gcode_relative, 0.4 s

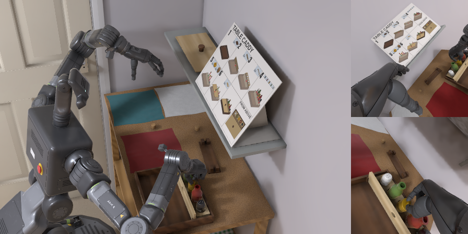R 460 -359 93, 0 0 -100, 98 17 0, 0, tips 9 37 124, 16 57 125, 6 45 62, -10 43 56, -22 42 51. L 450 -11 393, 21 -16 -97, -77 58 -26, 96, tips 15 12 123, 21 -106 124, 4 -106 125, -13 -107 122, -28 -104 102. Base. Camera -270 -1378 1468, 41 65 -64, 86 -52 2

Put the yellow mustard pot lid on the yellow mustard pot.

T1 G91 G1 X0.4 Y0.6 Z-1.3
T1 M100 (thumb) -0.2 7.1 -4.8
T1 M100 (index) 1.6 -6.4 -4.2
T2 G91 G1 X-0.1 Y0.2 Z0.3
